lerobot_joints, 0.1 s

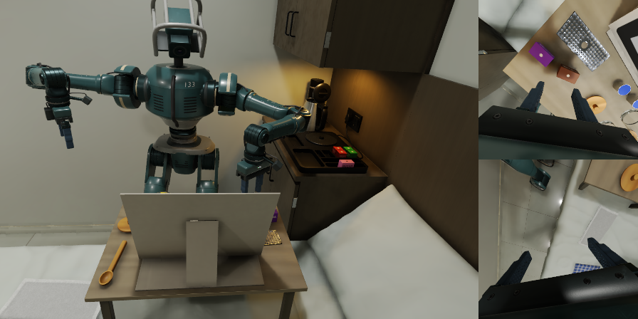R joints 114 75 -98 120 -77 100 -82, 361 -328 1057, 0 0 -100, 79 61 0, 110. L joints 75 62 -74 102 -96 96 82, 451 326 948, -2 1 -100, 68 -73 -2, 54. Torso joints 396. Base. Camera 1296 263 1494, -89 1 -45, -2 100 7
{"right_j1.pos": 114.1, "right_j2.pos": 75.3, "right_j3.pos": -98.4, "right_j4.pos": 120.1, "right_j5.pos": -77.2, "right_j6.pos": 99.9, "right_j7.pos": -82.2, "right_grip.pos": 100, "left_j1.pos": 75.2, "left_j2.pos": 62.1, "left_j3.pos": -73.8, "left_j4.pos": 102.0, "left_j5.pos": -96.1, "left_j6.pos": 95.6, "left_j7.pos": 81.6, "left_grip.pos": 49, "t1.pos": 396.5, "forward.pos": 0.0, "left.pos": 0.0, "turn_left.pos": 0.0}

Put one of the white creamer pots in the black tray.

{"right_j1.pos": 114.2, "right_j2.pos": 75.3, "right_j3.pos": -98.3, "right_j4.pos": 120.0, "right_j5.pos": -77.0, "right_j6.pos": 100.0, "right_j7.pos": -82.2, "right_grip.pos": 100, "left_j1.pos": 77.5, "left_j2.pos": 50.0, "left_j3.pos": -76.8, "left_j4.pos": 91.9, "left_j5.pos": -98.2, "left_j6.pos": 94.8, "left_j7.pos": 87.2, "left_grip.pos": 49, "t1.pos": 395.4, "forward.pos": 0.0, "left.pos": 0.0, "turn_left.pos": 0.0}
